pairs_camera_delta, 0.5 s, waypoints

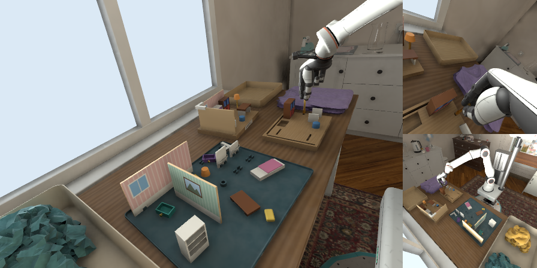R 479 -178 964, 12 87 48, 14 -50 86, 0, tips 21 56 176, 34 72 178, 9 74 178, -14 57 90, -30 56 81. Base. Camera 486, -14 -87 -47

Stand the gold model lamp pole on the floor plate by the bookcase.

position x=+1 y=+5 z=+1 rotation rx=+0.4 ry=+0.0 rz=+0.0 grip=+1 thumb thumb_x=+0 thumb_y=+2 thumb_z=+0 index index_x=+0 index_y=+1 index_z=+0 middle middle_x=+0 middle_y=+0 middle_z=+0 ring ring_x=+0 ring_y=+0 ring_z=+1 little little_x=+0 little_y=+1 little_z=+1 | base forward=+0 left=+0 turn_left=+0.0
